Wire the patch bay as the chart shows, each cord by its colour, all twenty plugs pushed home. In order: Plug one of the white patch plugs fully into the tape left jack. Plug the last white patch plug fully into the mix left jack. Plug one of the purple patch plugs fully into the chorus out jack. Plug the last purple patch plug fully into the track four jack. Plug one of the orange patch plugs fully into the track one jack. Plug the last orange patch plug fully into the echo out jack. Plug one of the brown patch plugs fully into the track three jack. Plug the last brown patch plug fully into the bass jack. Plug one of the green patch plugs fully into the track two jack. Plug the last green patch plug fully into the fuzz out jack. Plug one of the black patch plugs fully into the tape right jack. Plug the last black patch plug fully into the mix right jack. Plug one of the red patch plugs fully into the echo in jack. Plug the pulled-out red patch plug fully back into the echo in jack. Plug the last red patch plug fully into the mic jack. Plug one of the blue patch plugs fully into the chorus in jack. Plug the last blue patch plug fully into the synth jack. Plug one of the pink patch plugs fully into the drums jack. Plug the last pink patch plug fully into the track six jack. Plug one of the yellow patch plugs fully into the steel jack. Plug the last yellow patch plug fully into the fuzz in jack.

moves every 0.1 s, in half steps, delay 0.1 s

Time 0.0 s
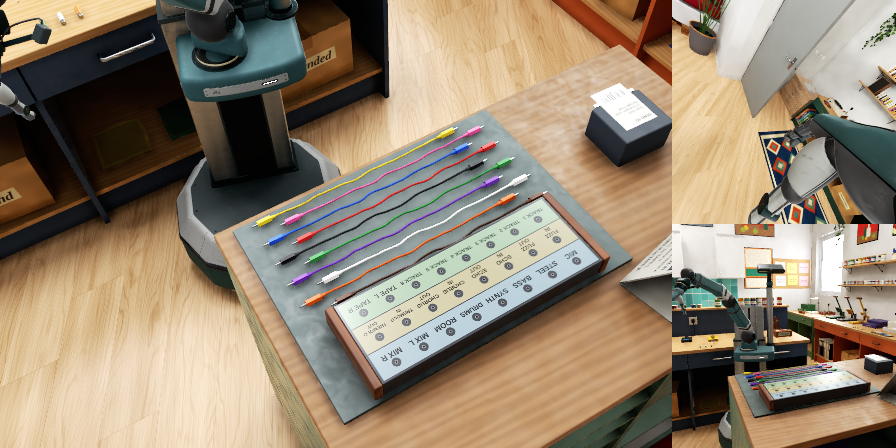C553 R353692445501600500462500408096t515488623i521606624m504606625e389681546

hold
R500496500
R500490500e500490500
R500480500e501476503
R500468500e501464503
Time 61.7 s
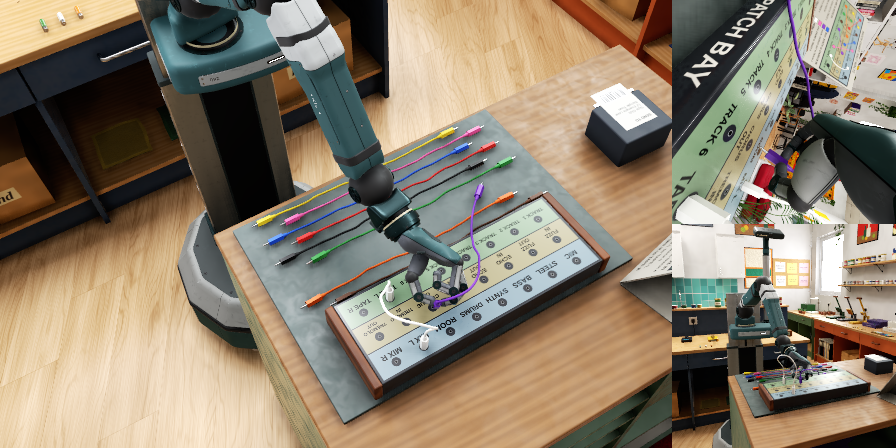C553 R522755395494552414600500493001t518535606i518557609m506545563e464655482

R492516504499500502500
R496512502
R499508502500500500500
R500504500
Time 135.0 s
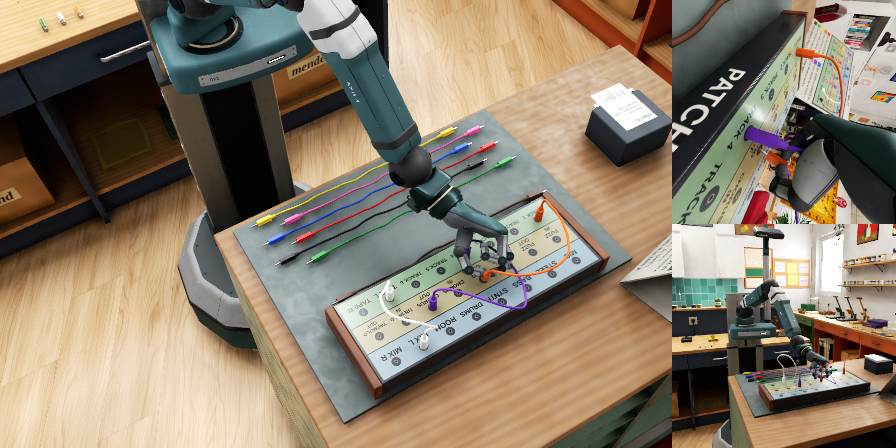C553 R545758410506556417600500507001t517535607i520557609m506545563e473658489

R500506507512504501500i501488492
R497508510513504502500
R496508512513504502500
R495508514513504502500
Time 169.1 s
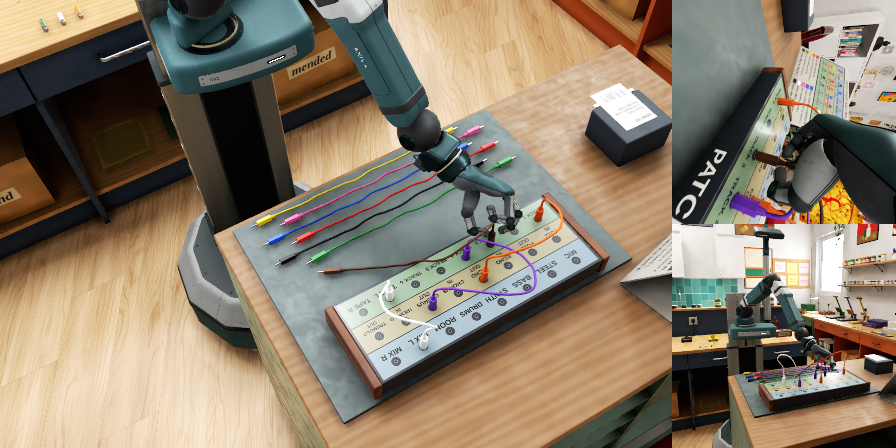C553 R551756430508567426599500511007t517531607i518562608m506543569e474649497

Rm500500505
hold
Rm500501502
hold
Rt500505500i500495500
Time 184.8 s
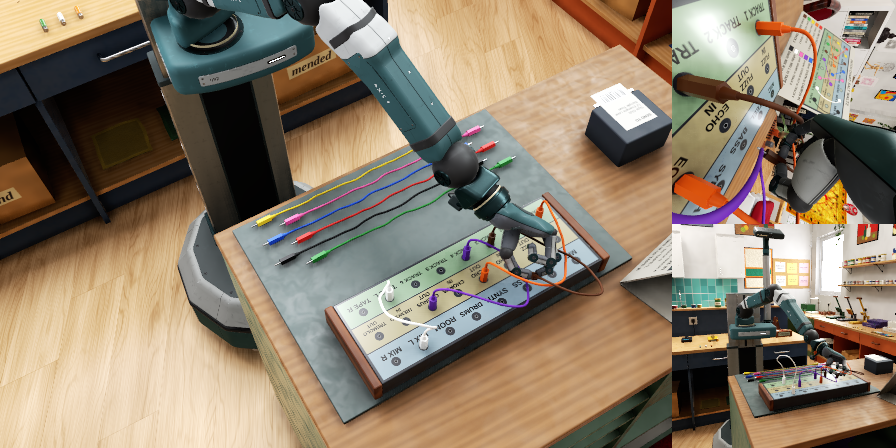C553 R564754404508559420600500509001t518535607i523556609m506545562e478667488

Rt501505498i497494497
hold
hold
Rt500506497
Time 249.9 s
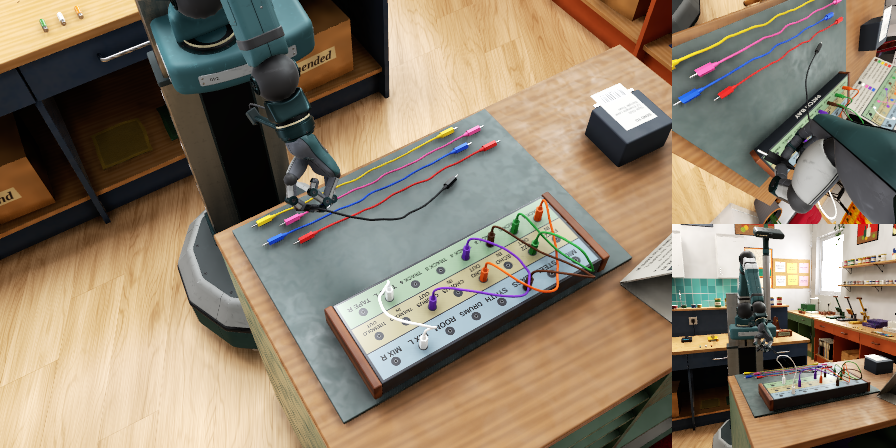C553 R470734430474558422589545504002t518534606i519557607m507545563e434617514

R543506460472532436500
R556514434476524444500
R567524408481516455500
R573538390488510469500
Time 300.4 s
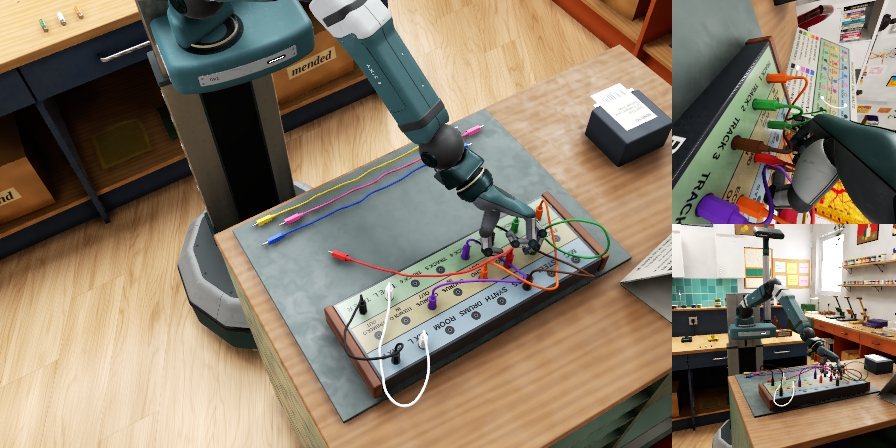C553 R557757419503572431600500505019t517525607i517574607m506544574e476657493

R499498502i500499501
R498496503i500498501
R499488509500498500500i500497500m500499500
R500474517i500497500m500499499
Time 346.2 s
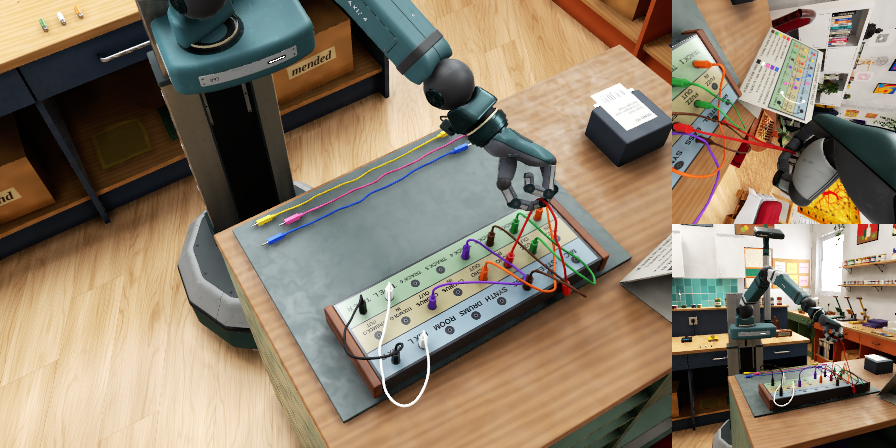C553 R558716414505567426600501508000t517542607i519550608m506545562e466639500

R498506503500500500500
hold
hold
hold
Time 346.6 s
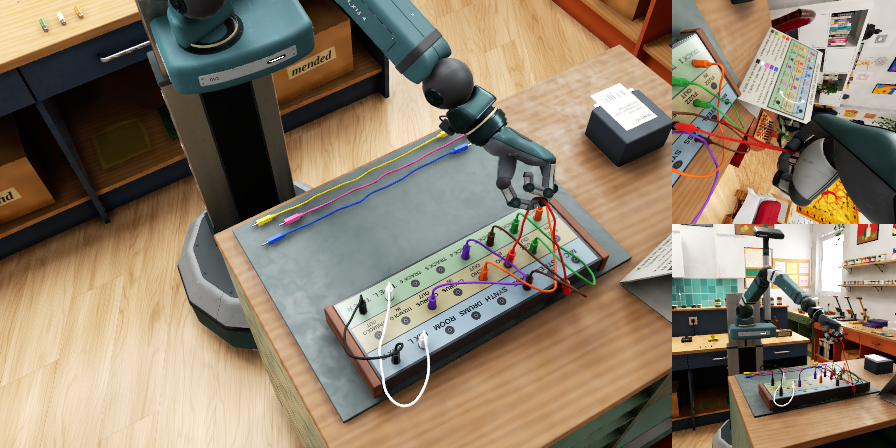C553 R558717415505567426600501508000t517542607i519550608m506545562e467640500

hold
hold
hold
hold
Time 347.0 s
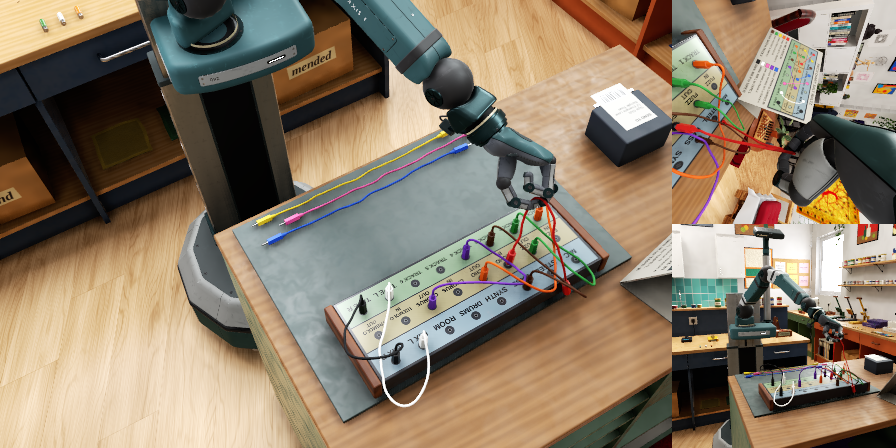C553 R558717415505567426600501508000t517542607i519550608m506545562e467640500

hold
hold
hold
hold
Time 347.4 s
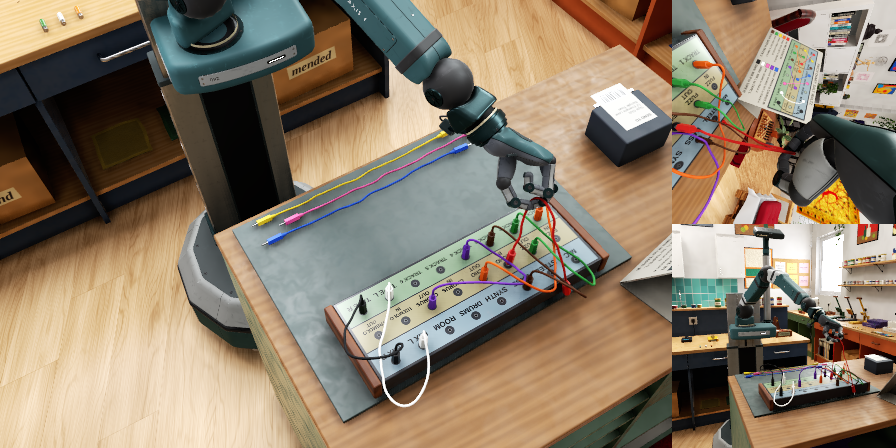C553 R558717415505567426600501508000t517542607i519550608m506545562e467640500

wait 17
R502486501501500498500
R503470500
R504454498
R503448500
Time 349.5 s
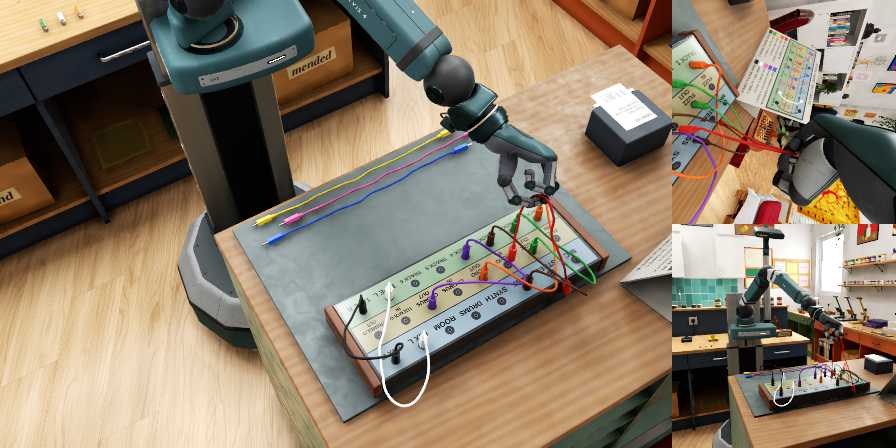C553 R559713415505567426600500507000t517542607i519550608m506545562e466638501

R503446500
R504444498
R504444498
R504444498
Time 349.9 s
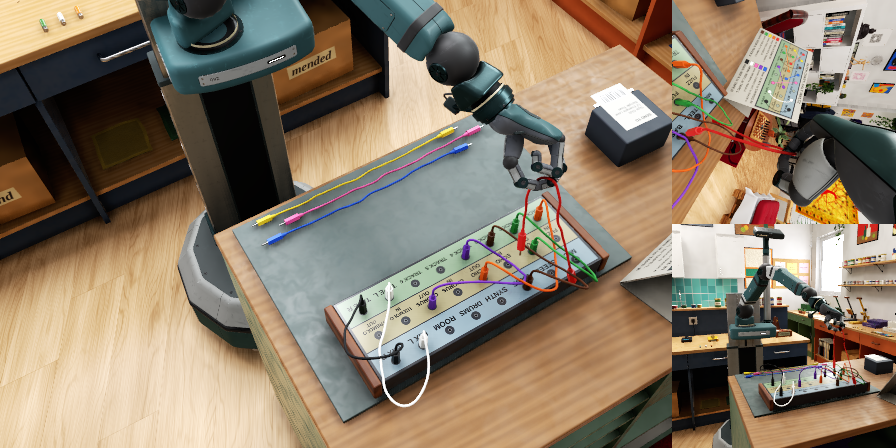C553 R559702414505567426600500507000t517542607i519550608m506545562e464635503

R504444498
R504442498
R504442498
R504444498
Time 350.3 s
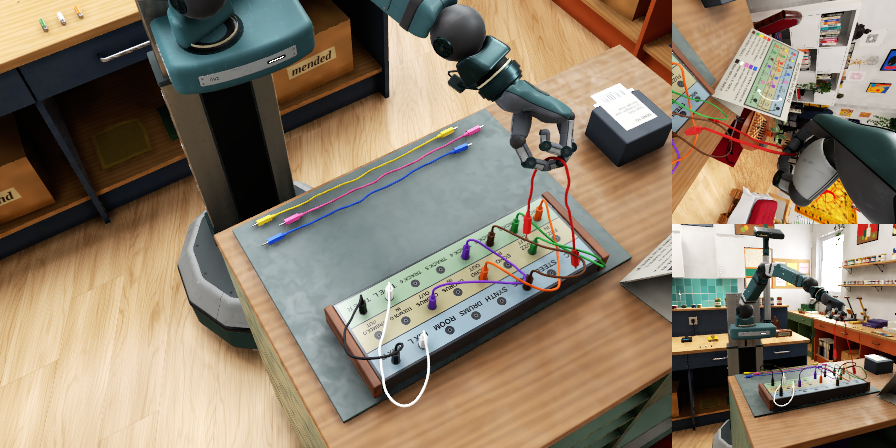C553 R560690414505567426600500508000t517542607i519550608m506545562e463634504

R504444498
R504444498
R504442498
R504446498
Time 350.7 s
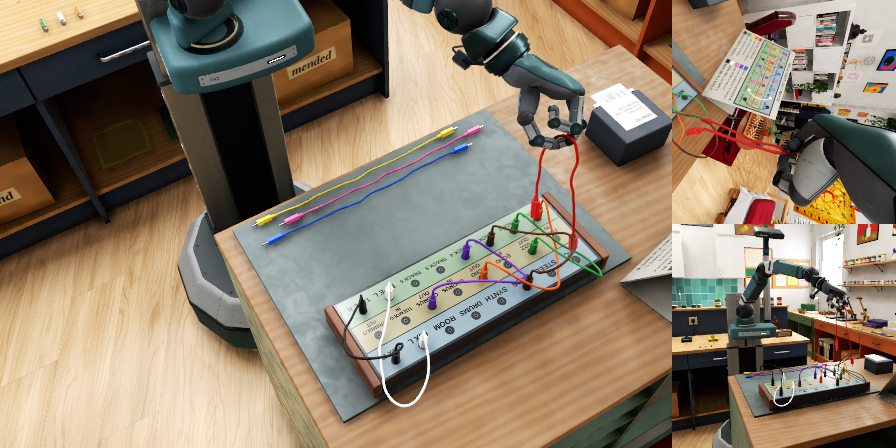C553 R561678414506567426600500508000t517542607i519550608m506545562e462634504

R503456500
R501468498
R501482498
hold
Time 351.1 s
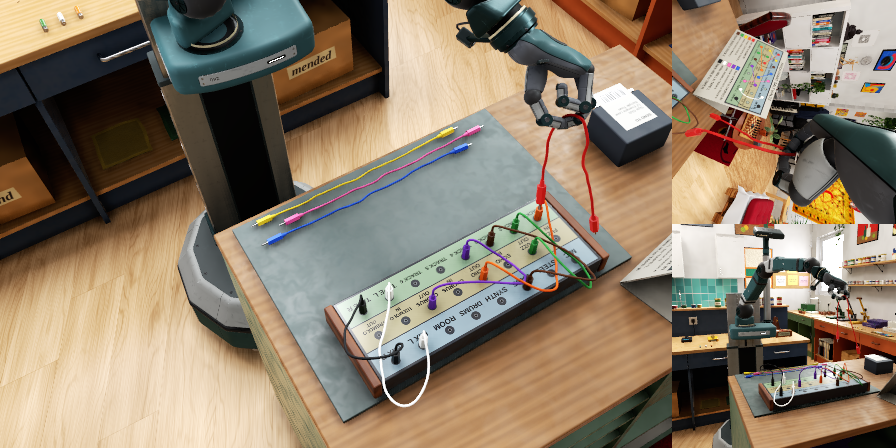C553 R562669414506567426600500508000t517542607i519550608m506545562e463634504

hold
hold
hold
hold
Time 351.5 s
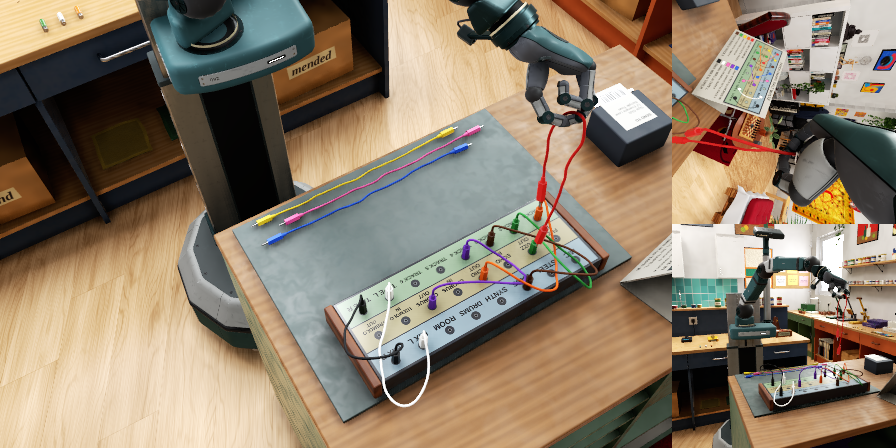C553 R562669413506567426600500508000t517542607i519550608m506545562e463634504

hold
hold
hold
hold
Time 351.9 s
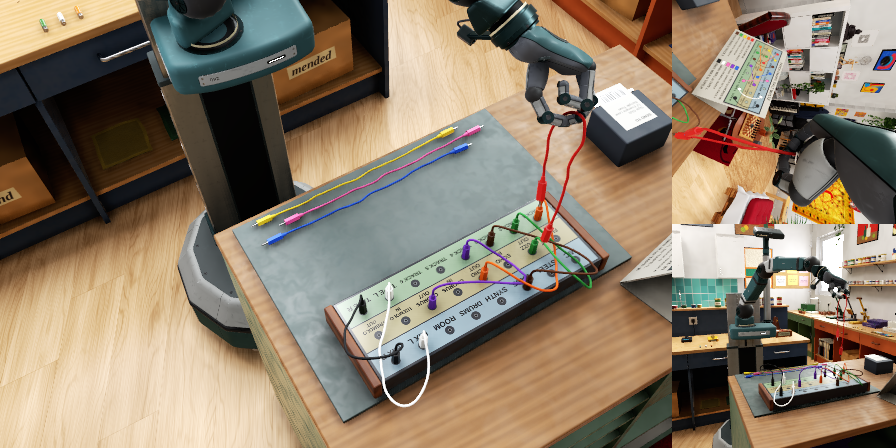C553 R562669413506567426600500508000t517542607i519550608m506545562e463634504

hold
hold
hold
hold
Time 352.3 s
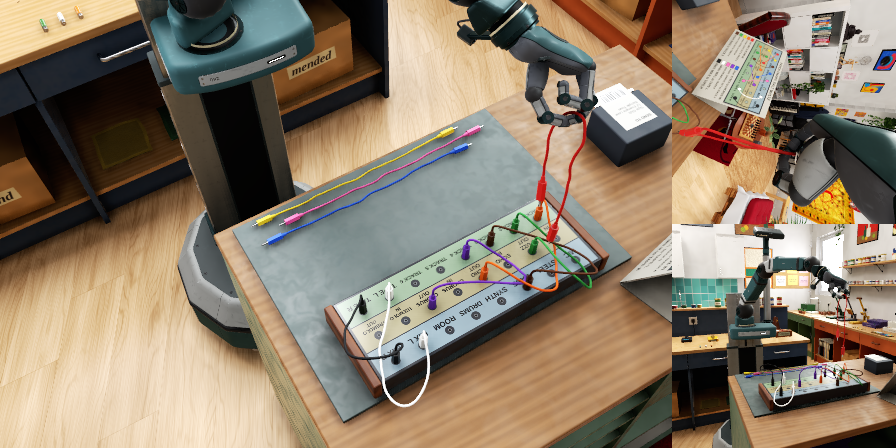C553 R562669413506567426600500508000t517542607i519550608m506545562e463634504

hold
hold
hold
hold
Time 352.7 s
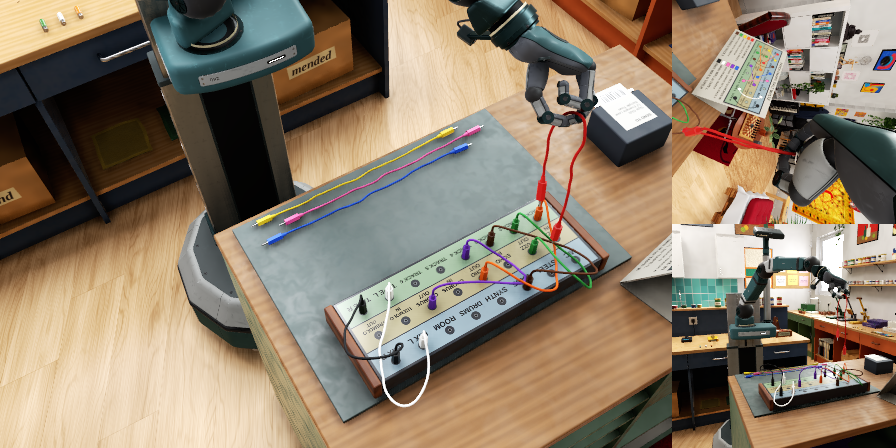C553 R562669413506567426600500508000t517542607i519550608m506545562e463634504

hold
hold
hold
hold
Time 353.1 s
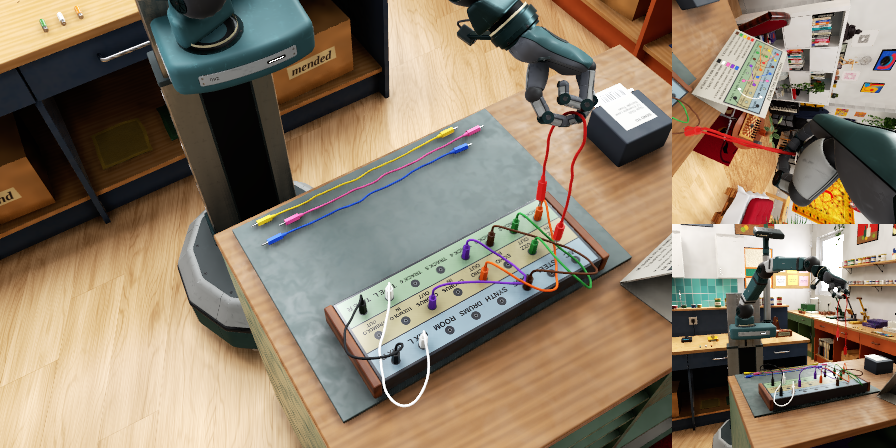C553 R562669413506567426600500508000t517542607i519550608m506545562e463634504

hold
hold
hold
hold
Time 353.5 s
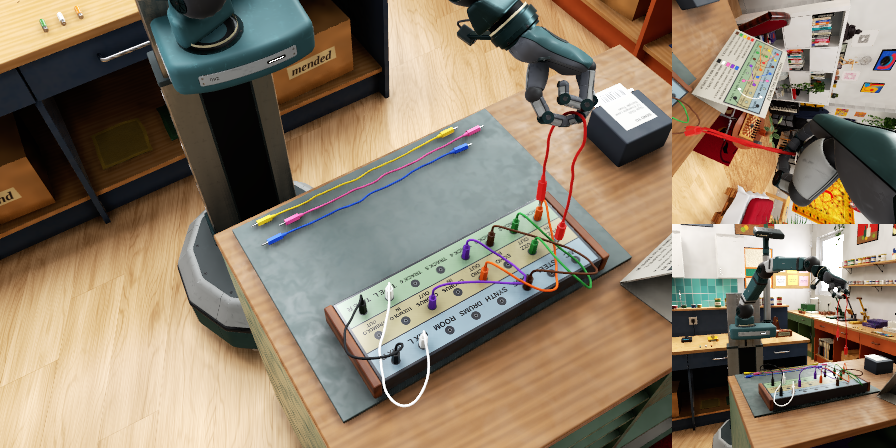C553 R562669413506567426600500508000t517542607i519550608m506545562e463634504

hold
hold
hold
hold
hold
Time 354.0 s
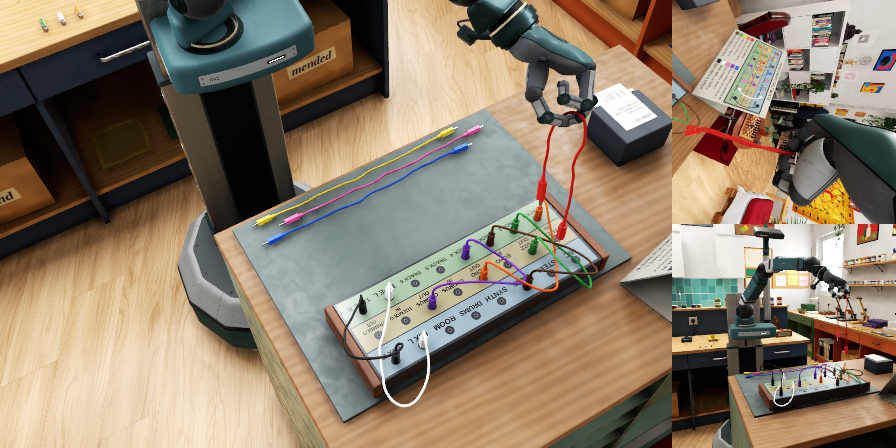C553 R562669413506567426600500508000t517542607i519550608m506545562e463634504

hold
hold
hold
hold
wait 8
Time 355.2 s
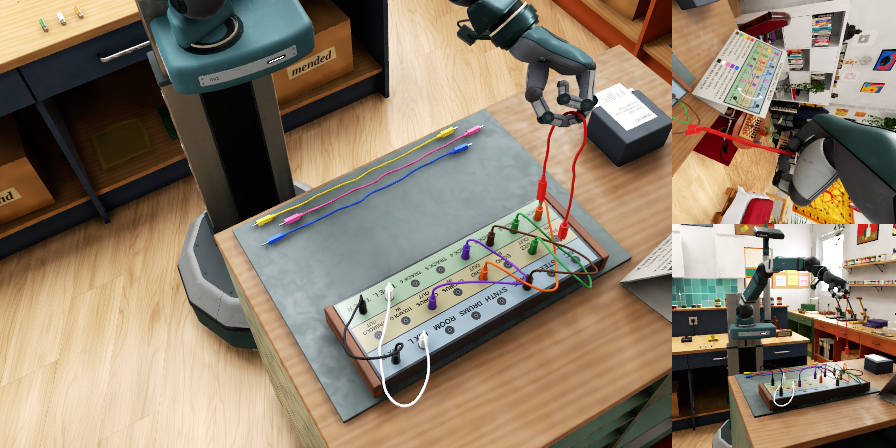C553 R562669413506567426600500508000t517542607i519550608m506545562e463634504

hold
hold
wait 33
R501500513501500498500
R502498528501498498500
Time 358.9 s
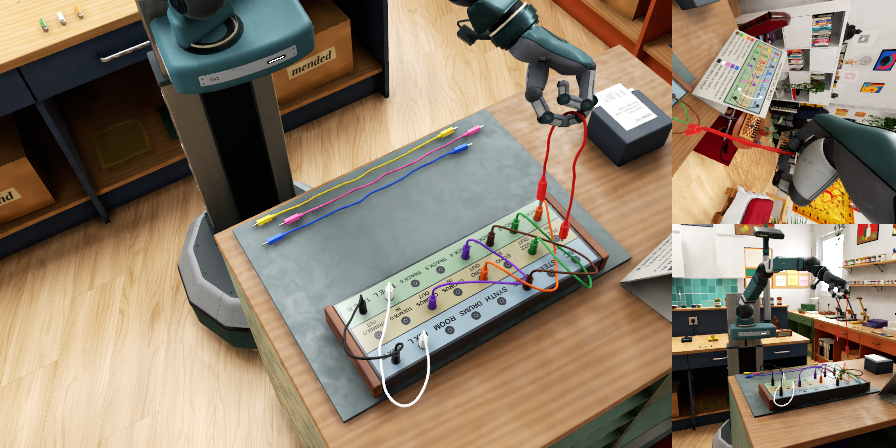C553 R562669414506568427600500508000t517542607i519550608m506545562e462633505

R503496541498494499500
R504498550500494500500
R506498561500492500500
R506498571500490500500
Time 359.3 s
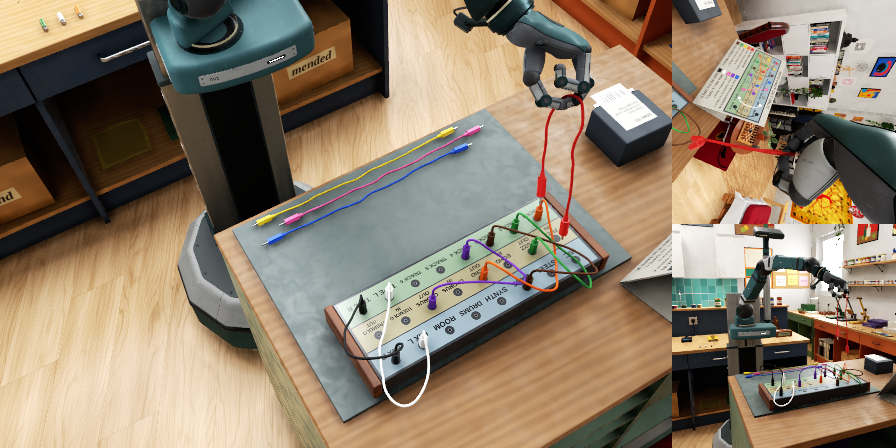C553 R563669424510567427599499512000t517542607i519550608m506545562e459629510

R506498578500490500500
R508500579502490501500
R509504577502488501500
R509508577500488500500
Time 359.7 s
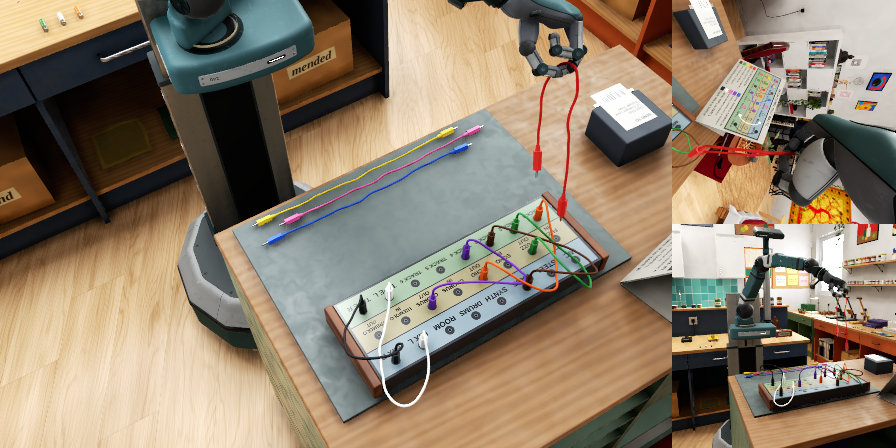C553 R565669442516567428598500521000t517542607i519550608m506545562e455623518

R509514577500488500500
R509522575502488501500
R509534570502490501500
R509540567500490500500
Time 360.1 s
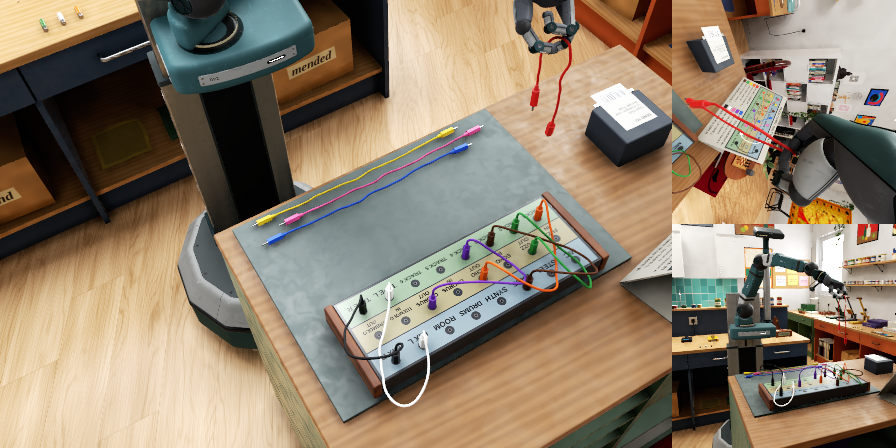C553 R567674456521567429596500528000t517542607i519550608m506545562e452620523

R511546564500490500500
R510550559500490500500
R509558553502492501500
R509562550502492501500
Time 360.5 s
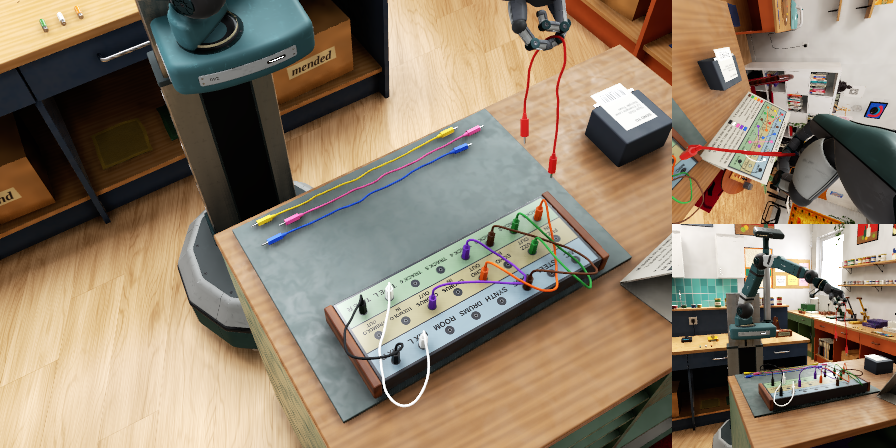C553 R569684468526567430594500535000t517542607i519550608m506545562e452620526

R508564547500492500500
R508564545500492500500
R509564543500494500500
R510562541501494498500
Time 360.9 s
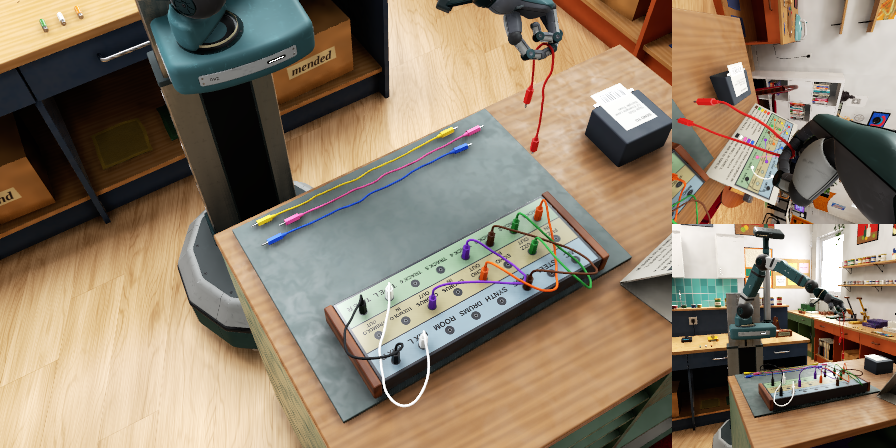C553 R570698477530567432592500540000t517542607i519550608m506545562e456621527

R507552535500494500500
R503540527500496500500
R503526520500496500500
R502516514
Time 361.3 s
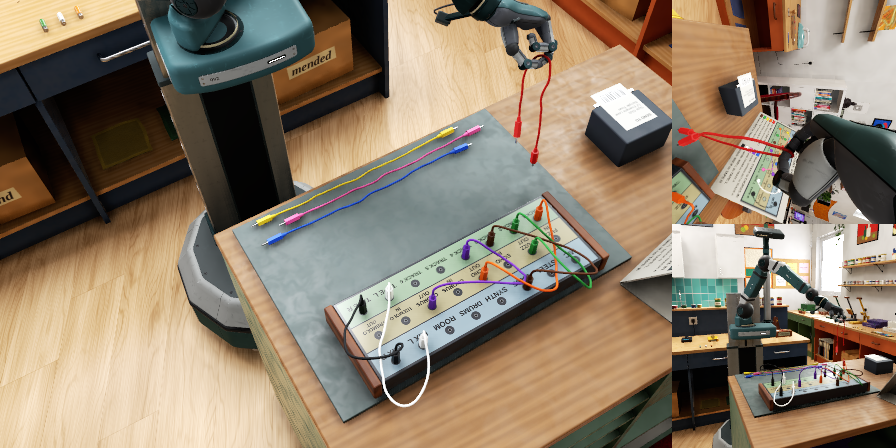C553 R572707483532567433590499543000t517542607i519550608m506545562e459623527

R501508508
hold
hold
R500500500
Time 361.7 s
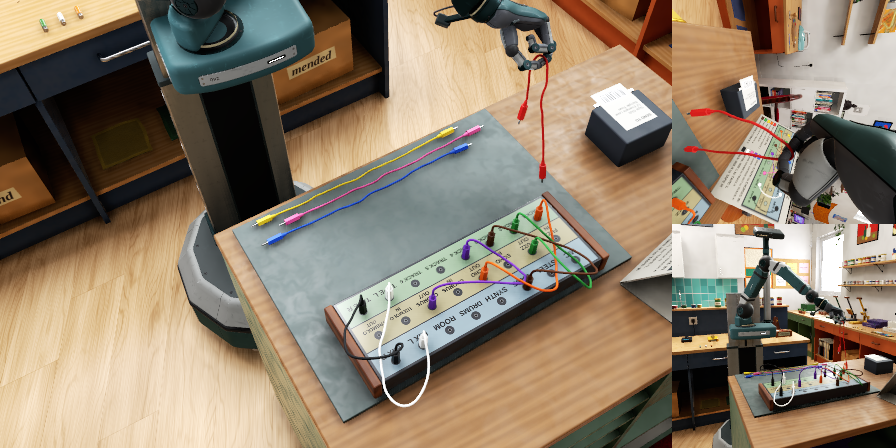C553 R572708484533567433590499543000t517542607i519550608m506545562e459623528

hold
hold
hold
hold
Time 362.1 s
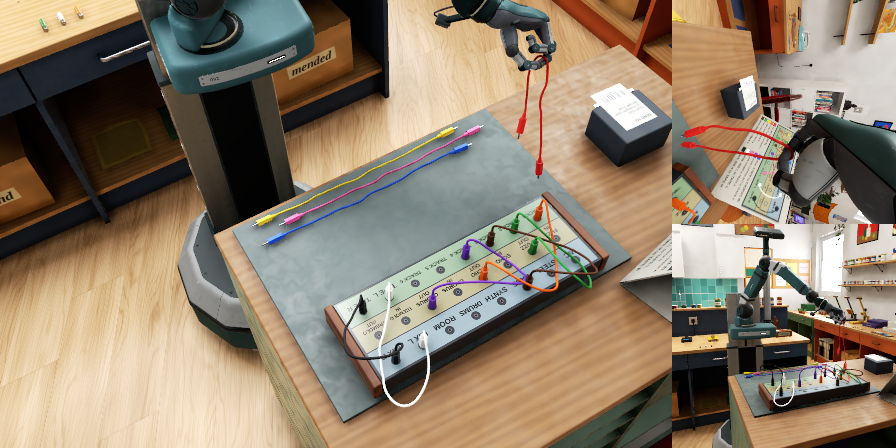C553 R572708484533567433590499543000t517542607i519550608m506545562e460623528

hold
hold
hold
hold
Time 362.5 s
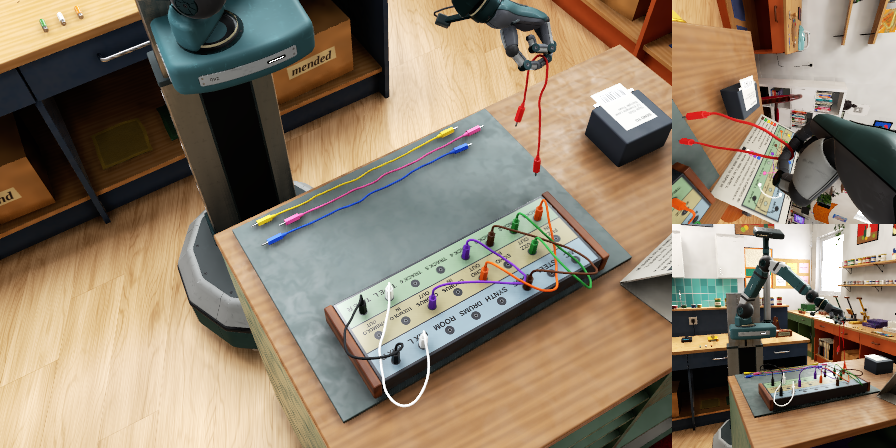C553 R572708484533567433590499543000t517542607i519550608m506545562e460623528

hold
hold
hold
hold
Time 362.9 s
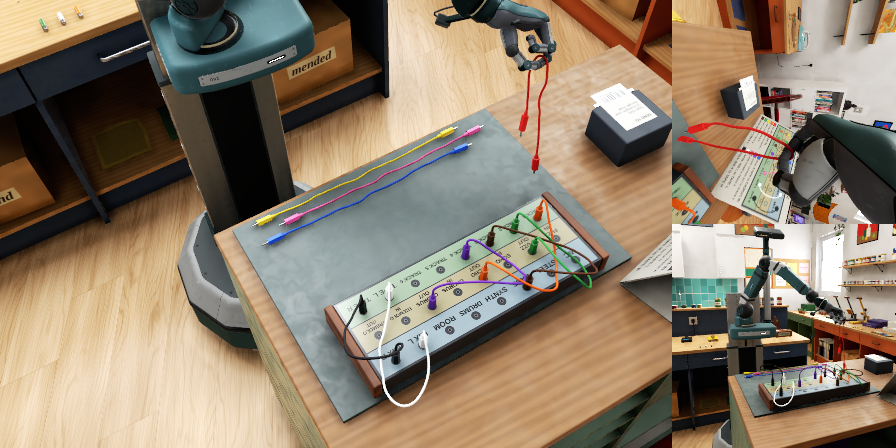C553 R572708484533567433590499543000t517542607i519550608m506545562e460623528

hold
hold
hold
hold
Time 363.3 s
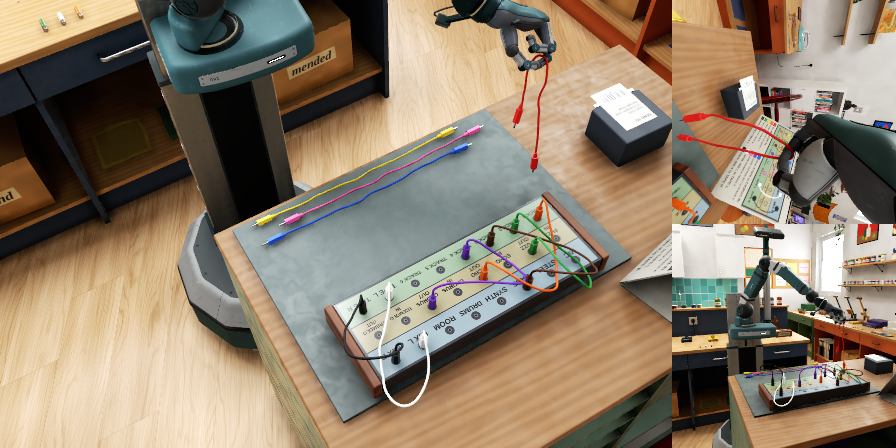C553 R572708484533567433590499543000t517542607i519550608m506545562e460623528

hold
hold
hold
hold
